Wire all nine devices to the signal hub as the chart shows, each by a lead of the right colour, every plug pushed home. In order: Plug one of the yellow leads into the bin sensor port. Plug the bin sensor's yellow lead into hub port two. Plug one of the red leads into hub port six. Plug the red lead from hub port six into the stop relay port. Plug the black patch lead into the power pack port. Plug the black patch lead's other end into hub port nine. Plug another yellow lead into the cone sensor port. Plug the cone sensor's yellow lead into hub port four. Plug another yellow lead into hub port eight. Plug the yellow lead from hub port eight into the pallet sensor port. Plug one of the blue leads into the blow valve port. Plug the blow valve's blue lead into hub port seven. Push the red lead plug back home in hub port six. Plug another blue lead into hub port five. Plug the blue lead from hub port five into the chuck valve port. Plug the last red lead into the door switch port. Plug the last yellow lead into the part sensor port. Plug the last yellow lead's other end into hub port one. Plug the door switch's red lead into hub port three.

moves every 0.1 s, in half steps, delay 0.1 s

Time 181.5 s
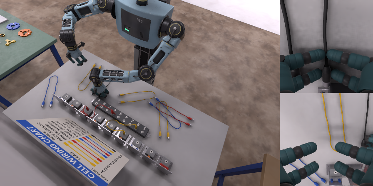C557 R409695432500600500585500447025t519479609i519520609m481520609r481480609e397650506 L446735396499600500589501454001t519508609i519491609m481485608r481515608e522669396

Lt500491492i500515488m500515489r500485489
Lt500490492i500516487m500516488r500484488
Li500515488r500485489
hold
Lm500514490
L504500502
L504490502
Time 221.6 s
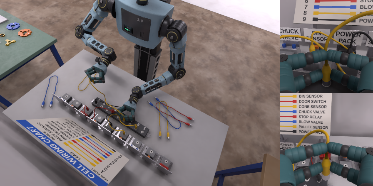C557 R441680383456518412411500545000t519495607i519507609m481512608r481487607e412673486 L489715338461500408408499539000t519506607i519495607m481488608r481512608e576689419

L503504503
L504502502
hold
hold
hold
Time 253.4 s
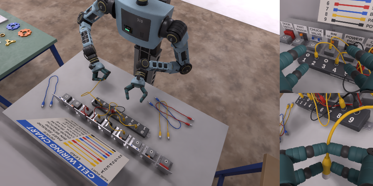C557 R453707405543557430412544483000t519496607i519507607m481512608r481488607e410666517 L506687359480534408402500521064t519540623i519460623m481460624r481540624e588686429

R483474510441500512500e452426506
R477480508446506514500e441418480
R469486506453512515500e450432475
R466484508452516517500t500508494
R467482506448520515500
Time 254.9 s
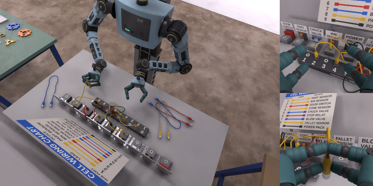C557 R429706393475485404403499526000t519496607i519507607m481513608r481488607e420678509 L506687360481534408402500521064t519540623i519460623m481460624r481540624e588686429

R420526390521552487500
R426518397518540488500
R443512419515526491500
R461506444
R478502469
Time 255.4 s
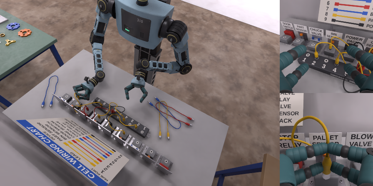C557 R412711372444497417417500556000t519496607i519507607m481513608r481488607e433688489 L506687359481535408402500521064t519540623i519460623m481460624r481540624e588686429

hold
hold
hold
hold
hold
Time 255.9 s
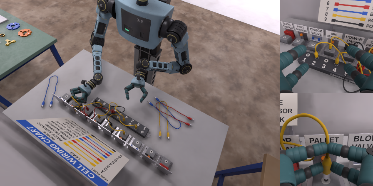C557 R409712368442500419419500558000t519496607i519507607m481513608r481488607e434688485 L506687359481534408402500521064t519540623i519460623m481460624r481540624e588686429

hold
R502500501502500501500
R503502499503502503500
R503506499
R503508499
R502512501
R501514503
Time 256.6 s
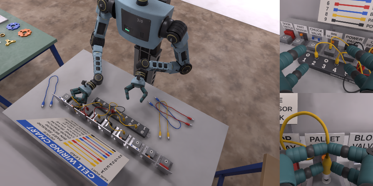C557 R410713368441500419419498559000t519496607i519507607m481513608r481488607e435688485 L506687359481534408402500521064t519540623i519460623m481460624r481540624e588686429

R503514503
R503516503
R503518503
R501520503
R501518503
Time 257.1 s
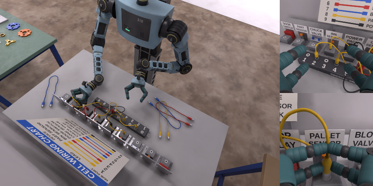C557 R410714368441500419419498559000t519496607i519507607m481513608r481489607e436688484 L506687360481534408402500521064t519540623i519460623m481460624r481540624e588686429

hold
R501508503e494496498
R501502503
R501500503
hold
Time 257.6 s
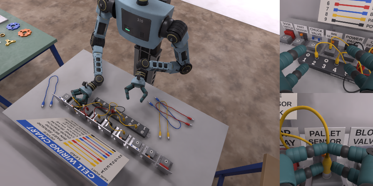C557 R410715368441500419419498559000t519496607i519507607m481513609r481489607e435687483 L506687360481534408402500521064t519540623i519460623m481460624r481540624e588686429

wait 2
R501500503t500507495i500489491m500485488r500513490
Rt500499498i500497496m500493493r500506495
Rt500488501i500509501m500503499r500495500
Rt500485502i500514502m500508500r500491501
R501498503t500485503i500515503m500508501r500490502
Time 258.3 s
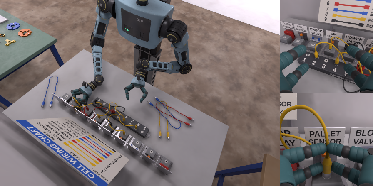C557 R410715368441500419419498559003t519490607i519509606m481515608r481487607e435687483 L506687359481534408402500521064t519540623i519460623m481460624r481540624e588686429

R501498503i500514503m500507501
R503498503t500497500i500505501m500503500r500497501
R504498506i500501500m500501500
R510496513i500498500m500499500
R516494524
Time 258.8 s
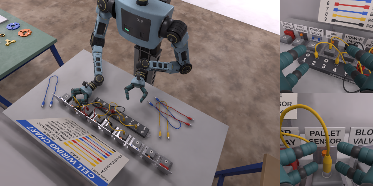C557 R410715369441501419419498559027t519479609i519523609m481522609r481479609e435687484 L506687359481534408402500521064t519540623i519460623m481460624r481540624e588686429

R533490546500498500500
R547482568503496499500
R554462577509488495500
R553440575512476492500t500495502i500505501m500505501r500495501e464480602
R546418561516462494500t500483511i500518512m500518512r500482512e433460598
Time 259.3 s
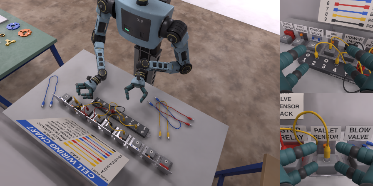C557 R418712379444504417417498556026t519479609i519521609m481521609r481479609e435688494 L506687359480534408402500521064t519540623i519460623m481460624r481540624e588686429

R537404546516448498500t500484513i500515512m500515512r500485512
R521398537514440508500t500489510m500511510
R505402535513436516500t500494506i500507506m500507506r500493506
R479430539514436523500
R458460543514438528500t500498501
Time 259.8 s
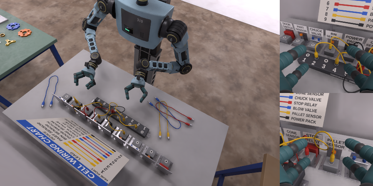C557 R423694388476514404403491523060t519461623i519538622m481538622r481462622e417676512 L506687359480534408402500521064t519540623i519460623m481460624r481540624e588686429

R444488546517442531500
R439506546522444535500
R439518546525448539500
R437524545529450540500
R437528545532452542500
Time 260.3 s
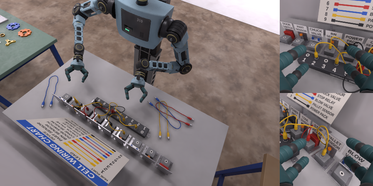C557 R413693396510525404407468482063t519460623i519540624m481540624r481460624e405656521 L506687359480534408402500521064t519540623i519460623m481460624r481540624e588686429

R437528545534454543500
R438528543535454545500
R438528543537456546500t500505495i500492492m500492492r500508492
R437528545540458545500t500514487i500486487m500487487r500514487
R437528545542460544500m500488488
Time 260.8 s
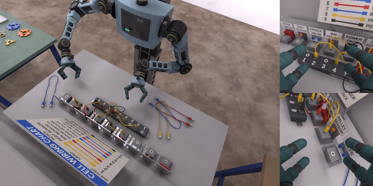C557 R401700405527552419431452446057t519463621i519536621m481536621r481464621e402649522 L505687359481534408402500521064t519540623i519460623m481460624r481540624e588686429

R437528545544460545500t500510491i500491491m500491491r500509491
R437528545544460545500t500507496i500492495m500492495r500508495
R436528544547462544500t500503499i500496498m500495498r500505498
R433528546547464542500t500502499i500498499m500498499r500502499
R430528547549464543500t500503498i500495497m500495497r500505497
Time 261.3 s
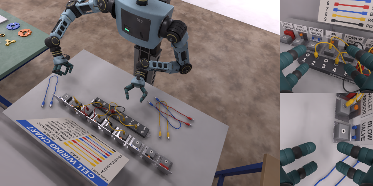C557 R388707415526581447465457417029t519477610i519523610m481522609r481478610e398647516 L506687360481534408402500521064t519540623i519460623m481460624r481540624e588686429

R428530548550462541500t500507496i500490494m500490494r500510494
R422536552551462539500t500502500i500497499m500497499r500503499
R416542556549464538500t500499502i500502502m500502502r500498502
R411550558546466535500t500497502
R411554558541470530500i500503502
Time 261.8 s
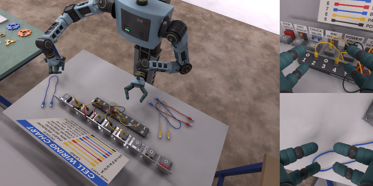C557 R371715426511598482497482402022t519480609i519519608m481519608r481482608e397650506 L506687360481534408402500521064t519540623i519460623m481460624r481540624e588686429

R426550547530478521500
R448542535520486515500
R473526519
hold
hold
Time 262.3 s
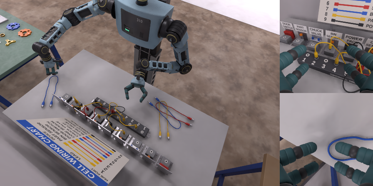C557 R359723435501600500510500401025t519479609i519520609m481521609r481479609e397652499 L505687360481534408402500521064t519540623i519460623m481460624r481540624e588686429

hold
R502500501
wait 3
R504498500
hold
hold
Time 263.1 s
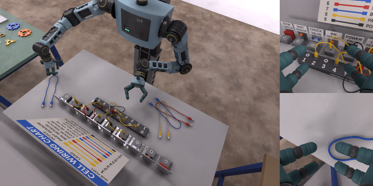C557 R358724435500600500510500401025t519479609i519520609m481521609r481479609e397652499 L506687360481534408402500521064t519540623i519460623m481460624r481540624e588686429

R503498499
hold
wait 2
R501510498
R502522496499498502500
R500536494499494502500
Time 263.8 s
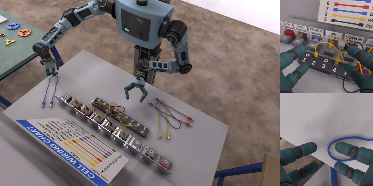C557 R358725434500600500510500401025t519479609i519520609m481521609r481479609e397653499 L506687360481534408402500521064t519540623i519460623m481460624r481540624e588686429

R500544494
R502542496
R501536498
R503526499499498502500
R503518499t500505500i500495500m500495500r500505500
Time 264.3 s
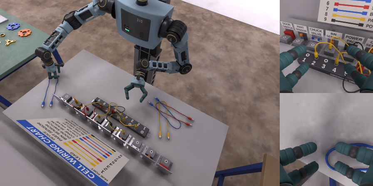C557 R358733433500600500513500401025t519479609i519520609m481521609r481479609e398656495 L505687359481534408402500521064t519540623i519460623m481460624r481540624e588686429

hold
R502506501500500500500t500505500i500495500m500495500r500505500
Rt500505500i500495500m500495500r500505500
Rt500505500i500495500m500495500r500505500
R502500501t500505500i500495500m500495500r500505500
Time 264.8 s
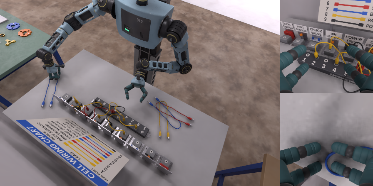C557 R358735433500600500514500401012t519486609i519514609m481515609r481486609e399657494 L506687360481534408402500521064t519540623i519460623m481460624r481540624e588686429

R502502501t500505500i500495500m500495500r500505500
Rt500505500i500495500m500495500r500505500
Rt500505500i500495500m500495500r500505500
R502502501t500505500i500495500m500495500r500505500
Rt500505500i500495500m500495500r500505500
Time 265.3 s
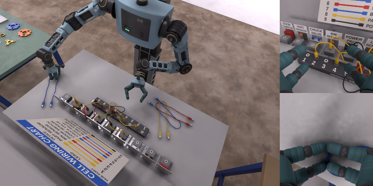C557 R358735433500600500514500401000t519493609i519507609m481508609r481493609e399657494 L506687360481534408402500521064t519540623i519460623m481460624r481540624e588686429

Rt500505500i500495500m500495500r500505500
Rt500505500i500495500m500495500r500505500
Ri500494499m500498499r500501499
Rt500503498i500495498r500502498
Rt500506495i500492493m500491493r500509493
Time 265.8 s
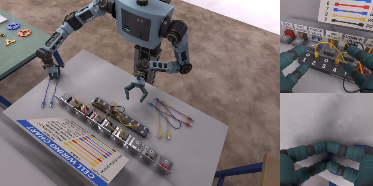C557 R358735433500600500514500401000t519496611i519507611m481507611r481493611e399657494 L506687360481534408402500521064t519540623i519460623m481460624r481540624e588686429

Rt500510491i500486487m500486487r500515487
Rt500512488i500482483m500482483r500518483
Rt500512489
R503504503
R504504506
R508504512500502500500
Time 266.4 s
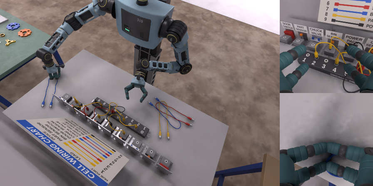C557 R358735433500600500514500401000t519496609i519506609m481506610r481494610e399657494 L506687359481534408402500521064t519540623i519460623m481460624r481540624e588686429

R518504525503506499500
R531504546501514498500e495484552
R546504567501520498500i500483485
R560504590500526500500
R570504606501530498500
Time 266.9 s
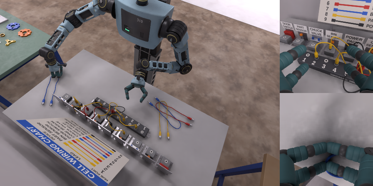C557 R362735438499600500508500400000t519496609i519506609m481506610r481494610e398655501 L506687359481534408402500521064t519540623i519460623m481460624r481540624e588686429

R578504613501532498500
R584504616501532498500
R589504613502530496500
R594504611502530496500
R599504605502530496500
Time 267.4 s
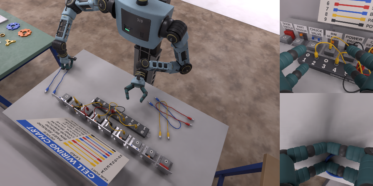C557 R376735459498600500487499401000t519496609i519506609m481506610r481494610e398640521 L506687360481534408402500521064t519540623i519460623m481460624r481540624e588686429

R607504597502534496500
R616504586500536496500
R625504568500542496500
R632504538499546497500
R633504504501552498500
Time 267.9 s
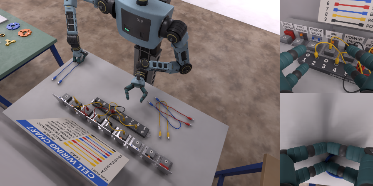C557 R396735477499600500464499407000t519496609i519506609m481506609r481494609e398621526 L506687360481534408402500521064t519540623i519460623m481460624r481540624e588686429

R625504466501556498500
R613504437499560497500
R599504414499562497500
R587504398498562499500
R577504389498560499500e521642461
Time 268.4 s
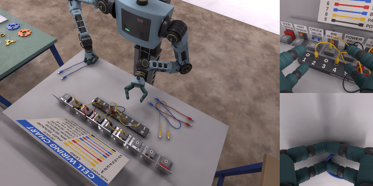C557 R419735471499600500432500427000t519496609i519506609m481506609r481494609e399631526 L506687360481534408402500521064t519540623i519460623m481460624r481540624e588686429

R568504381500560500500e526642444
R560504378500560500500
R554504373498562499500m500483485r500517485
R548504371498562499500
R542504370497562501500
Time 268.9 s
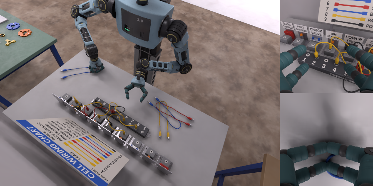C557 R432735449500600501408500461000t519496609i519506609m481506609r481494609e404658515 L506687360481534408402500521064t519540623i519460623m481460624r481540624e588686429

R536504368499560502500
R534504369499560502500
R530504367498560499500
R528504373498556499500
R521504387497548501500
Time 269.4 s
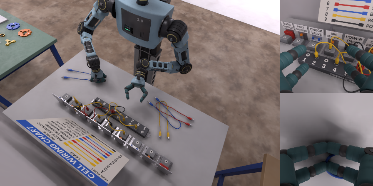C557 R439735423500600501400500502000t519496609i519506609m481506609r481494609e414676494 L506687360481534408402500521064t519540623i519460623m481460624r481540624e588686429

R518502410497538501500
R514502436497528501500
R510502461
R504502480
R501502492499504502500
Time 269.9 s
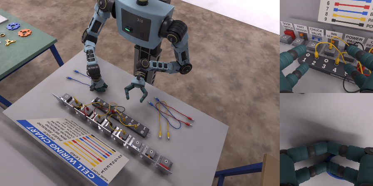C557 R442735406500600501404500527000t519496609i519506609m481506609r481494609e422680479 L506687359481534408402500521064t519540623i519460623m481460624r481540624e588686429

hold
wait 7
R502500501
hold
hold
hold
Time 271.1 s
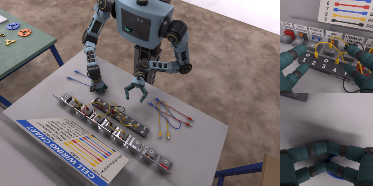C557 R442735404500600501404499528000t519496609i519506609m481506609r481494609e423680478 L506687359481534408402500521064t519540623i519460623m481460624r481540624e588686429

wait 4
Rt500511491
Rt500506493i500489489m500489489r500511489
R499502502t500494498i500502496m500502496r500498496
Rt500485500i500513499m500513499r500487499
R499502502i500515501m500515500r500485500
Rt500488501r500486501
Rt500493501r500493501
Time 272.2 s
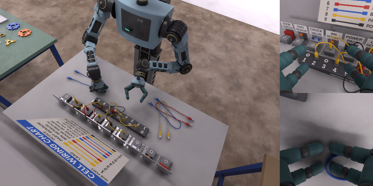C557 R442735404500600500404499528012t519485608i519514608m481514608r481486608e423680478 L506687359481534408402500521064t519540623i519460623m481460624r481540624e588686429

Rt500494501i500504501r500496501
Rm500501500r500497501
hold
Rt500498501i500502501r500498501
Rt500500501i500499500m500498499r500501500
Rt500503499i500496498m500496498r500504498
Rt500504498i500493497m500493497r500507497
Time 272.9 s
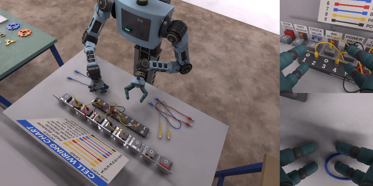C557 R442735404500600500404500529026t519478609i519520609m481520608r481479608e423680478 L506687359481534408402500521064t519540623i519460623m481460624r481540624e588686429

R501500503500500500500t500501501i500501501m500501501r500500501
R499490502
R497476503500496500500
R480454507501484498500t500499501
R458436513502468496500i500501500
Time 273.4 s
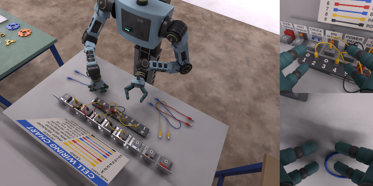C557 R442733405500600500404500527024t519479609i519520609m481520609r481480609e423680478 L506687359481534408402500521064t519540623i519460623m481460624r481540624e588686429

R428434522502454496500
R405442529502444496500
R392456535502438496500
R389466536500436496500
R393476537498436495500
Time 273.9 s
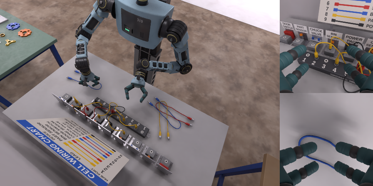C557 R426722409502600501400502494025t519479609i519521609m481520609r481480609e413673483 L506687359480534408402500521064t519540623i519460623m481460624r481540624e588686429

R398480537495436496500
R404484538493434497500
R409484535493434497500
R417484537492434499500
R424482535493434501500
